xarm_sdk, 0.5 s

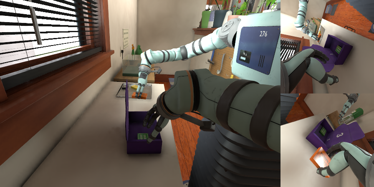R 482 -182 107, 21 -3 -98, 12 99 0, 43, tips 13 11 105, 18 66 105, 3 67 105. L 428 187 156, 42 5 -91, -11 99 1, 54, tips 12 -6 104, 18 -73 105, 3 -72 105. Base. Camera 433 537 424, 6 -92 -40, -100 -8 2
right.set_servo_cartesian([482.4, -182.0, 107.3, -179.8, 12.1, 172.9])
right.set_gripper_position(457)
right.move_thumb(12.9, 10.7, 104.6)
right.move_index(17.8, 66.3, 104.9)
right.move_middle(3.4, 67.0, 105.1)
left.set_servo_cartesian([428.0, 186.5, 156.1, 179.5, 25.2, -173.8])
left.set_gripper_position(567)
left.move_thumb(12.3, -6.1, 104.4)
left.move_index(17.8, -72.6, 105.1)
left.move_middle(3.5, -72.4, 105.0)
base.move(0.0, 0.0, 0.0)

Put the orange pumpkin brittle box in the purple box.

right.set_servo_cartesian([462.8, -62.9, 101.9, -180.0, 11.6, 185.5])
right.set_gripper_position(304)
right.move_thumb(13.4, 21.4, 103.7)
right.move_index(17.6, 58.6, 104.0)
right.move_middle(3.4, 62.6, 104.2)
left.set_servo_cartesian([428.1, 186.9, 156.0, 179.6, 25.2, -173.8])
left.set_gripper_position(573)
left.move_thumb(12.4, -5.3, 104.3)
left.move_index(17.7, -72.8, 105.1)
left.move_middle(3.5, -72.7, 105.1)
base.move(-0.2, 0.0, 0.0)
